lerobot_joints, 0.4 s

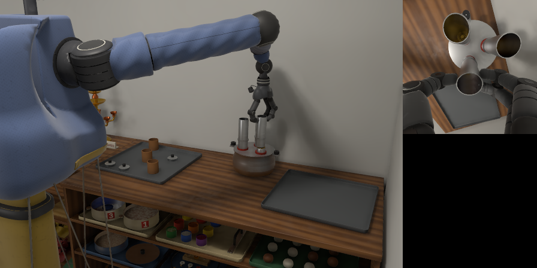R joints 106 46 -120 76 -74 15 142, 884 -504 277, 1 0 -100, 92 -40 1, 40, tips 0 -34 159, 15 28 160, -15 28 160. Torso joints 816. Base. Camera -838 -1066 823, 84 43 -32, 46 -89 -1
{"j1.pos": 106.1, "j2.pos": 46.1, "j3.pos": -120.5, "j4.pos": 75.7, "j5.pos": -73.9, "j6.pos": 14.7, "j7.pos": 142.3, "grip.pos": 26, "thumb_x.pos": 0.0, "thumb_y.pos": -34.1, "thumb_z.pos": 158.8, "index_x.pos": 15.2, "index_y.pos": 27.5, "index_z.pos": 159.8, "middle_x.pos": -15.2, "middle_y.pos": 28.4, "middle_z.pos": 160.4, "t1.pos": 816.2, "forward.pos": 0.0, "left.pos": 0.0, "turn_left.pos": 0.0}

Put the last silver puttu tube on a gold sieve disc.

{"j1.pos": 106.1, "j2.pos": 46.1, "j3.pos": -120.5, "j4.pos": 75.6, "j5.pos": -73.9, "j6.pos": 14.7, "j7.pos": 142.0, "grip.pos": 16, "thumb_x.pos": 0.0, "thumb_y.pos": -27.5, "thumb_z.pos": 156.2, "index_x.pos": 15.2, "index_y.pos": 22.7, "index_z.pos": 158.1, "middle_x.pos": -15.2, "middle_y.pos": 22.2, "middle_z.pos": 158.7, "t1.pos": 816.3, "forward.pos": 0.0, "left.pos": 0.0, "turn_left.pos": 0.0}
